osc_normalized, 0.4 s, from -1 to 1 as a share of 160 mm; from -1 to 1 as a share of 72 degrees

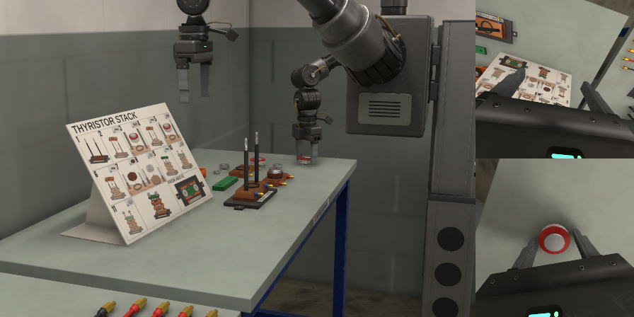R 360 -469 18, 0 0 -100, -77 64 0, 70. L 449 311 328, 0 0 -100, 0 100 0, 110. Base. Camera -77 1574 487, 31 -92 -22, -95 -32 0

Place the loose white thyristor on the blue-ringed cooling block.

[0.001, 0.000, 0.002, 0.000, 0.001, 0.000, 0.20, 0.000, 0.000, 0.000, 0.000, 0.000, 0.000, -1.00, 0.000, 0.000, 0.000]
